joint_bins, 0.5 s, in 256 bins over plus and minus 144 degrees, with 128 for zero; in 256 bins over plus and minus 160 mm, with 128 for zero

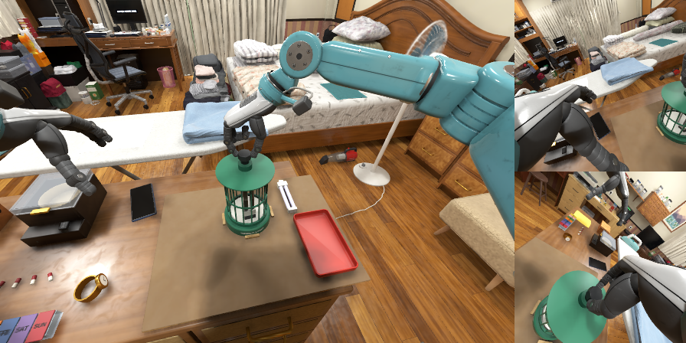R joints 107 41 -89 93 108 -61 -17, 528 -112 252, 0 0 -100, 38 93 0, 14, tips 16 27 124, 15 67 125, 7 45 63. L joints -26 136 42 119 -89 37 -97, 507 152 303, 2 -39 -92, -100 -5 0, 96, tips 15 25 116, 21 -118 116, 4 -119 118. Torso joints 293. Base. Head -17 42. Camera 154 -25 535, 71 -22 -67, -30 -95 0

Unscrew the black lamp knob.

124 119 134 110 139 109 94 0 128 128 128 128 128 128 128 128 128 128 128 128 128 128 128 128 255 128 128 128 128 128 128 128 128 128 128 128 128 128 128 128
